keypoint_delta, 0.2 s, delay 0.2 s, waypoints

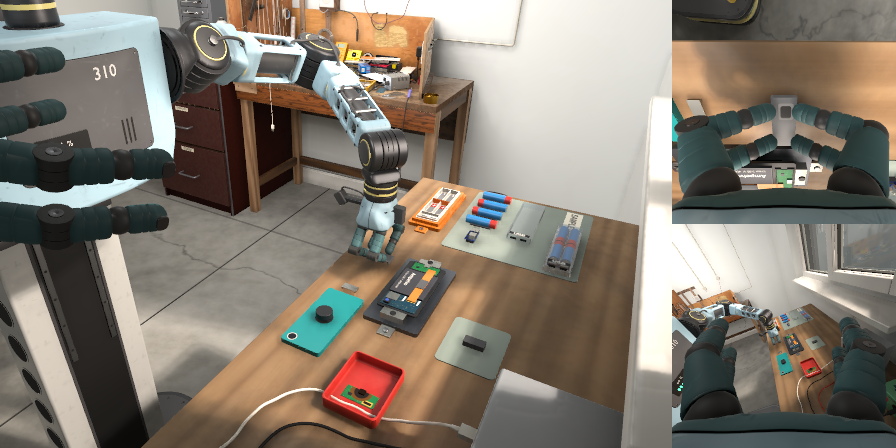R -151 101 290, 66 11 74, 69 28 -66, 112, tips 19 -66 131, 19 66 131, -19 66 131, -19 -66 131. L 80 520 787, 0 100 0, 51 0 86, 13, tips 19 14 109, 19 -15 109, -19 -14 109, -19 15 109. Base. Camera 531, 0 49 87, 100 -1 0

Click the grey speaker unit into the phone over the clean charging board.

R500500500 L551480471494499489508500511t500497498i500504497m500504497r500496497 B500500500
